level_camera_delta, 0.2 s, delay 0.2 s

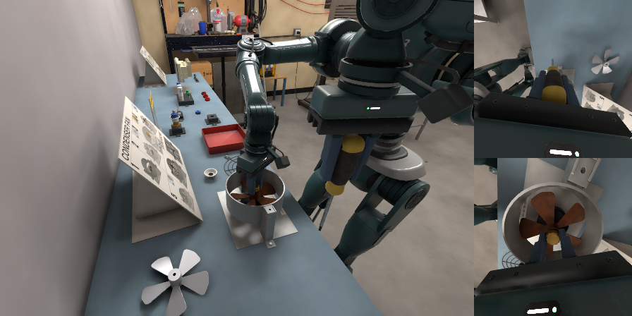R 49 409 461, -1 100 0, -64 0 -77, 25. L 153 196 256, 0 100 0, -100 0 -4, 29. Base. Camera 508, 0 56 83, 100 0 0

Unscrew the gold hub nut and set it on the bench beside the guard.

R500500500501390500476 L500499500500500500471 B500500500
